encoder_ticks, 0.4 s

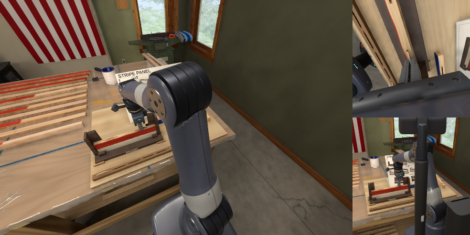R joints -14 28 82 0 70 -76, 497 112 121, 0 0 -100, 100 1 0, 3. Torso joints 499. Base. Camera 16 122 628, 66 -28 -70, -39 -92 0
1885,2369,2982,2049,2840,1179,3,499,0,0,2048

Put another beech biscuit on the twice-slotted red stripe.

1885,2371,2987,2049,2833,1179,0,499,0,0,2048
